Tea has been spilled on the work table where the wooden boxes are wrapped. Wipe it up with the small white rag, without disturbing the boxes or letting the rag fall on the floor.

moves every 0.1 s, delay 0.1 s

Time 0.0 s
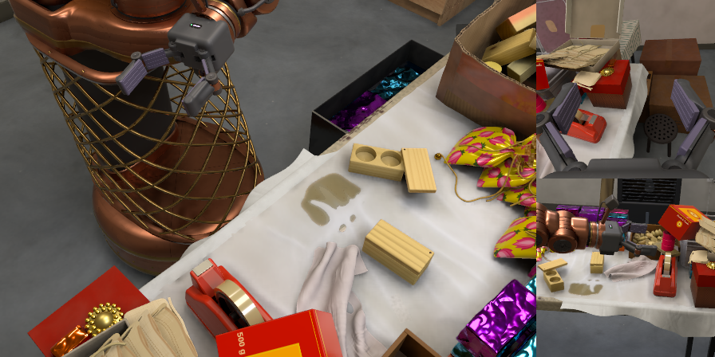C550 R466602366452515414414512550096e508557468

hold
R506503497502498500500
R515509493506495500497
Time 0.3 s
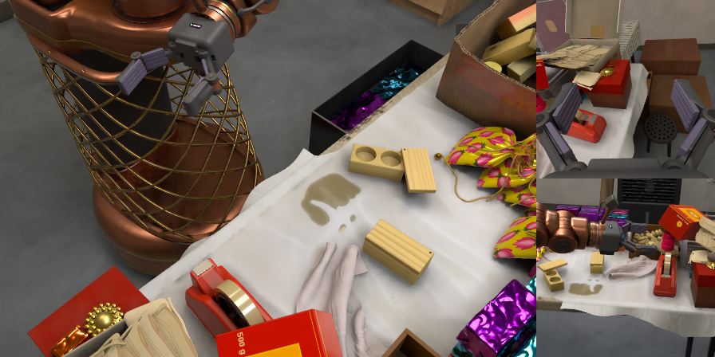C550 R467602366453516413414511549096e508557468

R522513490510492500500
R527515488512490499500
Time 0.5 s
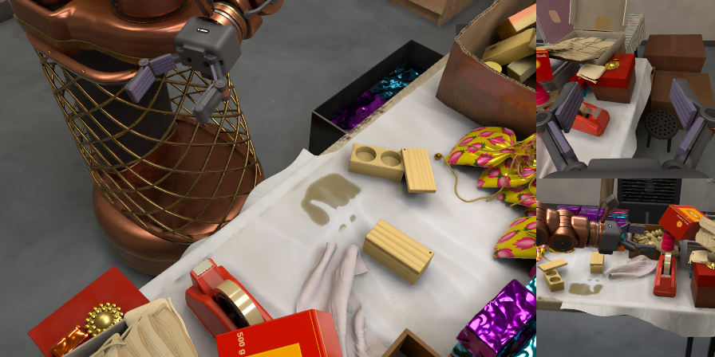C550 R472605364457522412411508545093e507555466

R530516487513488499500
R530515486513488500497
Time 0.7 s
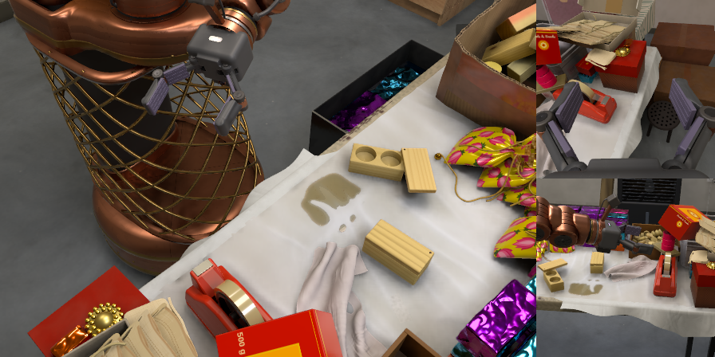C550 R477608362462528412409505541093e507553465

R531514486514488499500
R531514487514488499500
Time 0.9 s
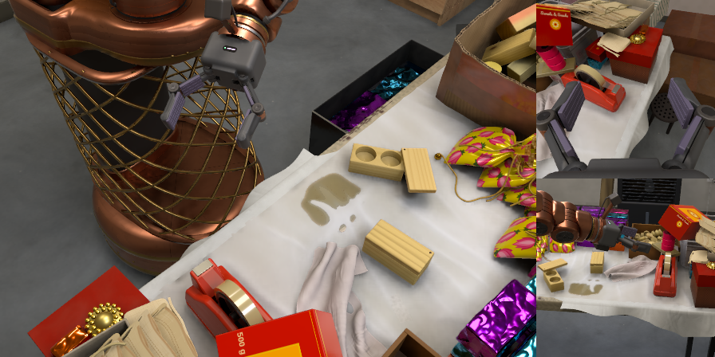C550 R485611358471539413405500531090e504548459

R531513487513487499500
R532513487513487499496
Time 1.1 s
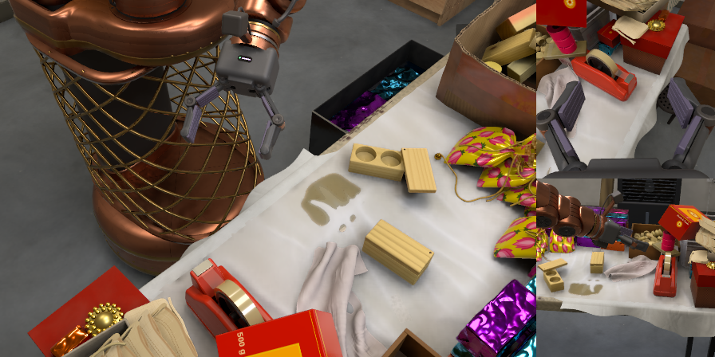C550 R492614355479548415403498523090e501544453

R531514487513488499500
R531517487513488499497
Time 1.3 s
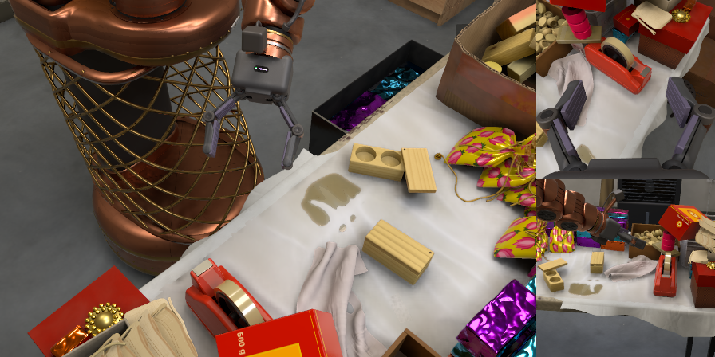C550 R498618353486556418401496515086e497540446

R531517486513487499500e481494463
R531519487513487498500e483500464
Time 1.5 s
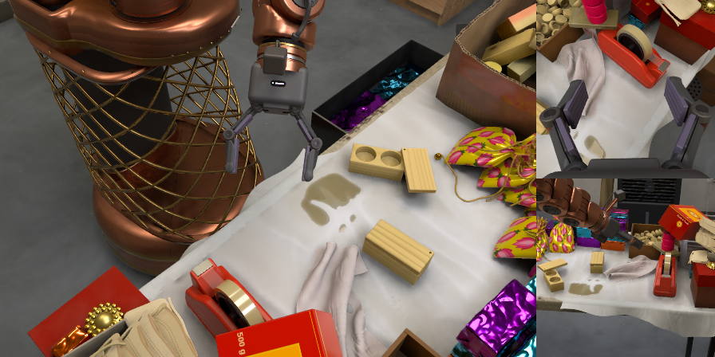C550 R505621350493564423400495505084e493539437

R531522487513488498500e487507463
R531526487513488499497e489513463
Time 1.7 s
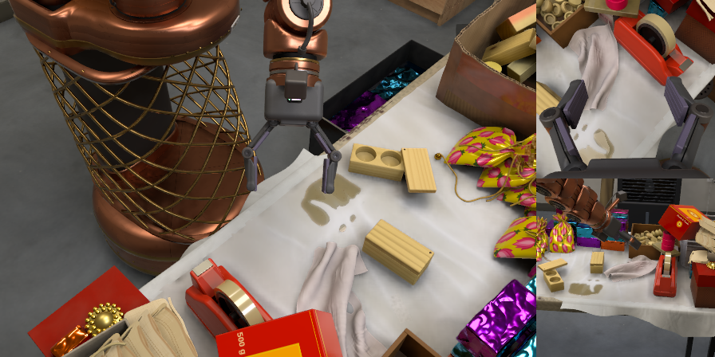C550 R512626347499571430400496497084e490540429

R531529488512488499500e493519464
R530534489512488499500e499525467
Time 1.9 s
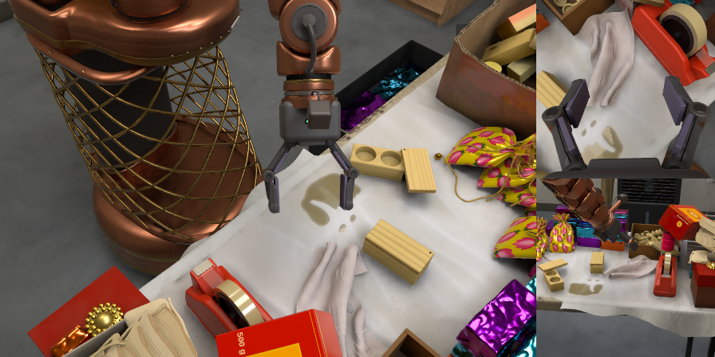C550 R518633344505578437401497488081e489544421

R527530489511489499500e502526472
R521526492509491499500
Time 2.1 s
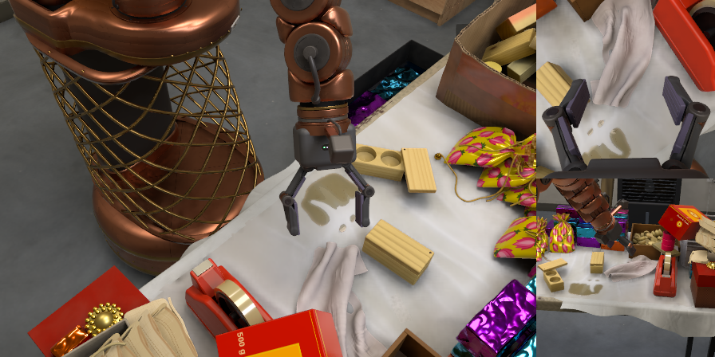C550 R523638342509582443402498482081e489547417

R513517495505495499500
hold
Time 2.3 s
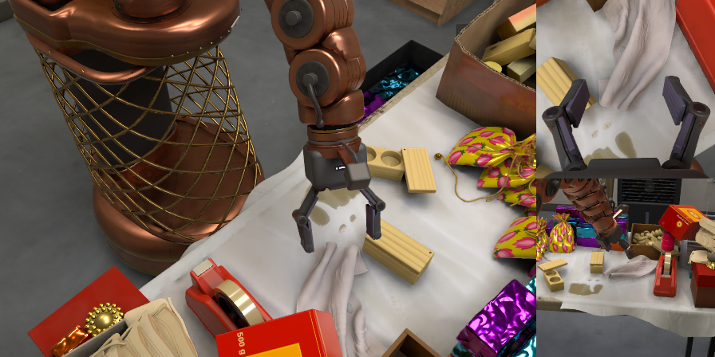C550 R527643340512585449403500476081e490554411

R502502501
hold
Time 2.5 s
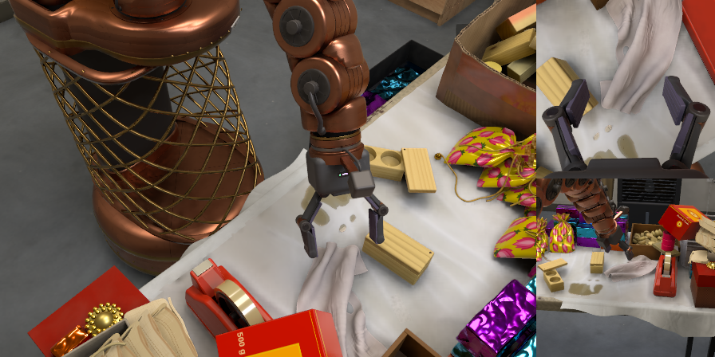C550 R527644340512585449403500476081e490555411

hold
hold
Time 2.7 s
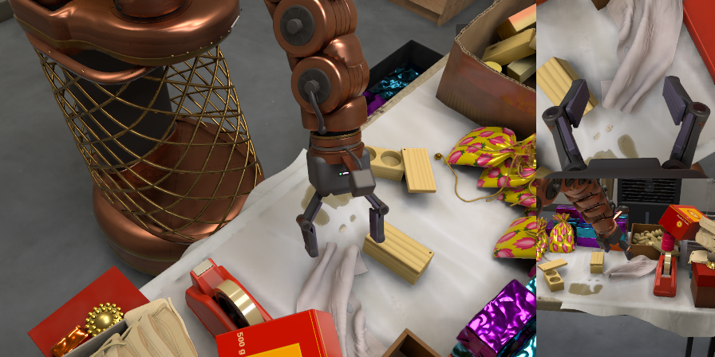C550 R528644341513585449403500476081e490554411

R499510491
R498519483
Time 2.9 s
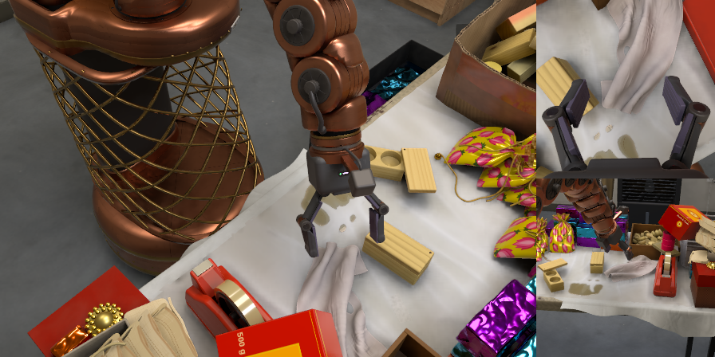C550 R528645339513585449403500476081e491556410

R498524479
R498522479
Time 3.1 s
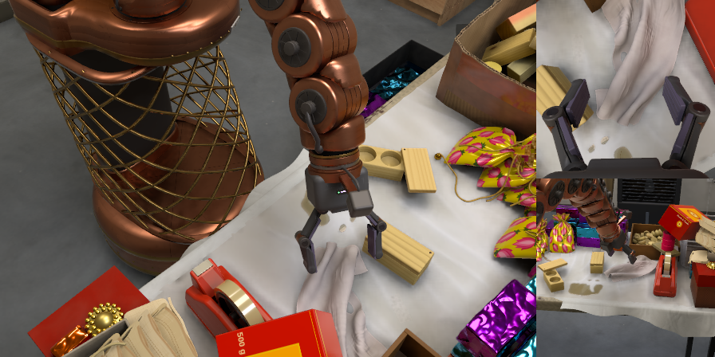C550 R527650335513585450403500476081e492561407

R499524483
R501520488499499500460
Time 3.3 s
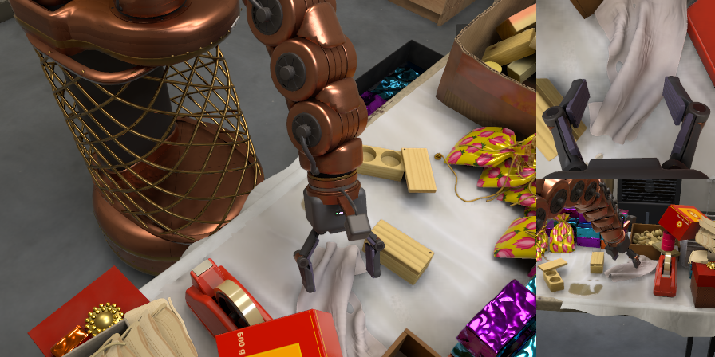C550 R527656331513586450403500476081e493567404

R501515494499499500460
R500510498499500500460
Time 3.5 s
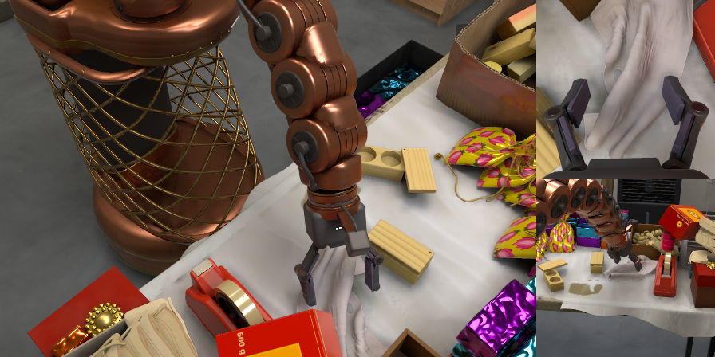C550 R527660329513585450403500475073e494570403

R500504500499500499460
R500501500500500499460
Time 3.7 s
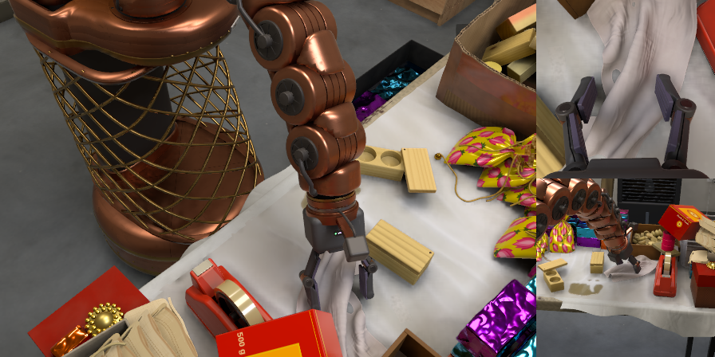C550 R527661330513585449403500475056e494571403

R500499500500500500460
R501499500500500500490
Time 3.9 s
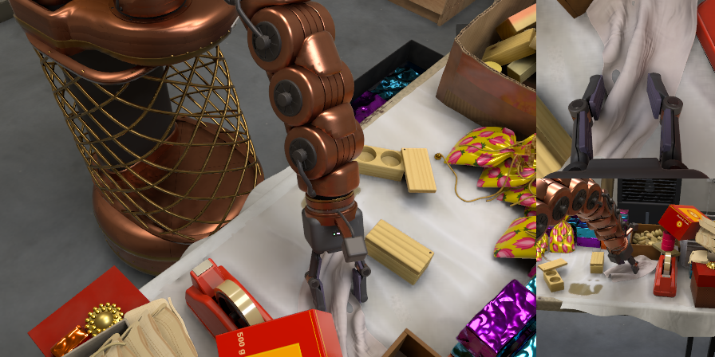C550 R527660329513585449403500475039e494571403

R501500500500500500490
R501500499500500500490
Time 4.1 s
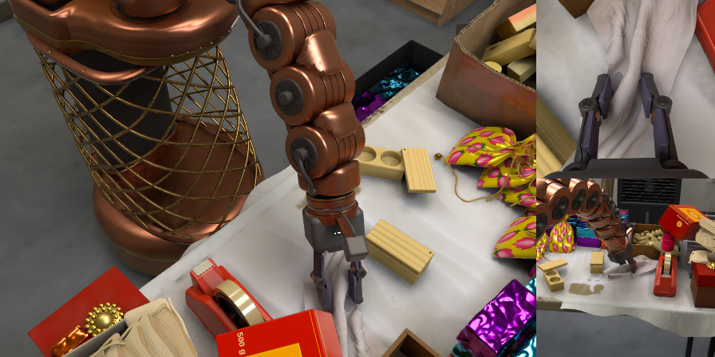C550 R527660329513585449403500475038e494571403

R500500500500500500490
R500500500500500500490
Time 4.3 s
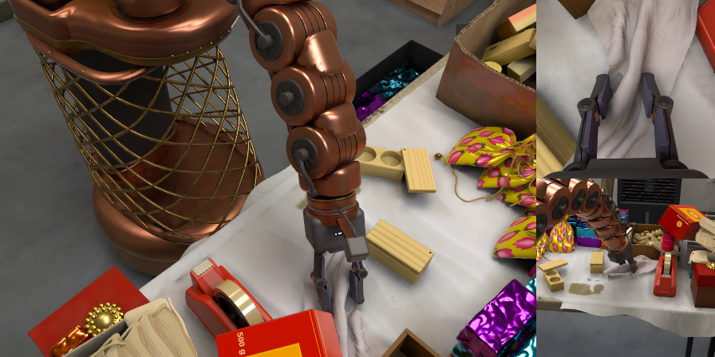C550 R527660329513585449403500475028e494571403

R500500500500500500490
R500500500500500500490
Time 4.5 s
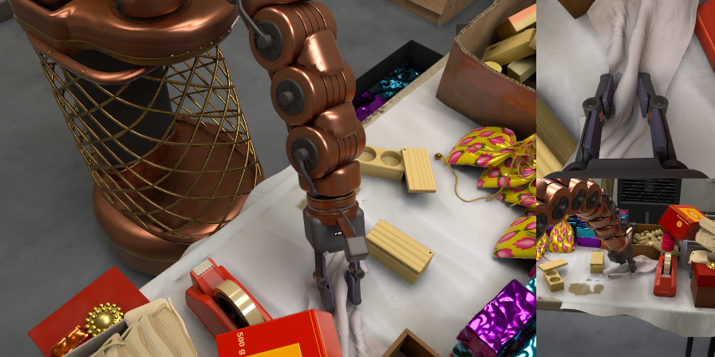C550 R527660329513585449403500475021e494571403

R500500500500500500490
R500500500500500500492
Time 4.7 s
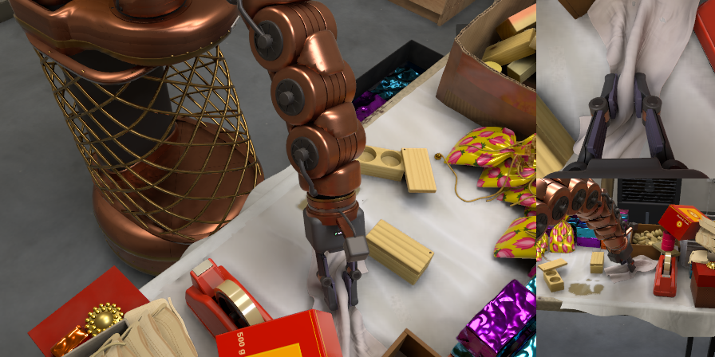C550 R527660329513585449403500475014e494571403

R500500500500500500493
hold
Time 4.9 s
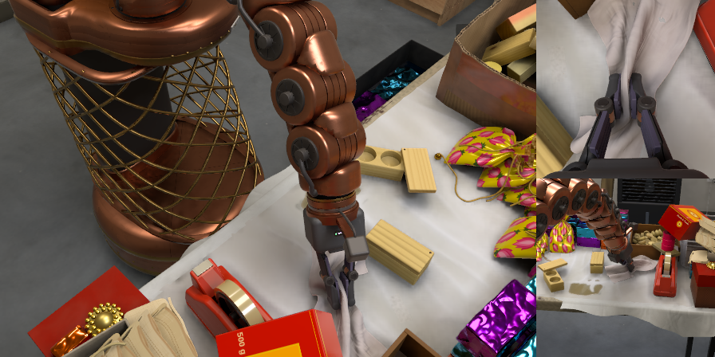C550 R527660329513585449403500475005e494571403

R500500500500500500495
hold
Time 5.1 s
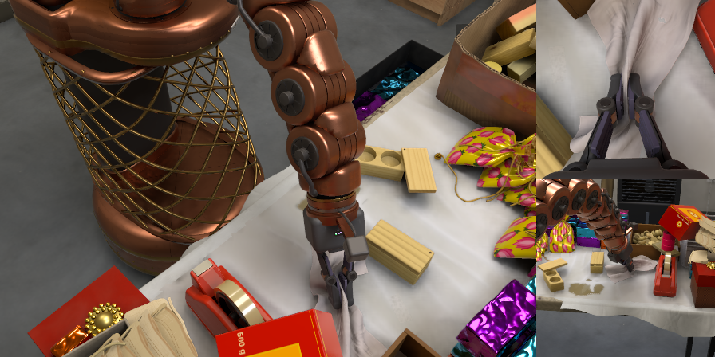C550 R527660329513585449403500475003e494571403

hold
R499489503
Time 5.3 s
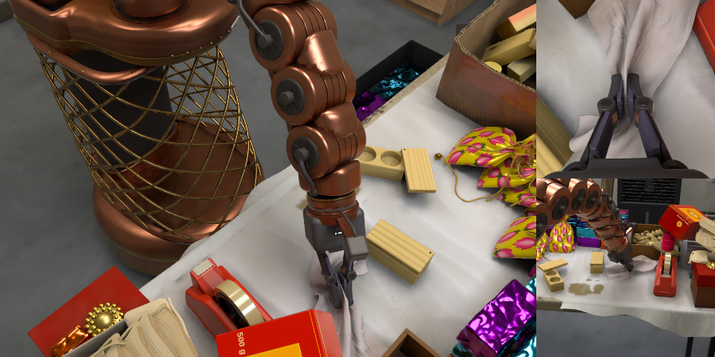C550 R527660329513585449403500475002e494571403

R497477506
R493467512
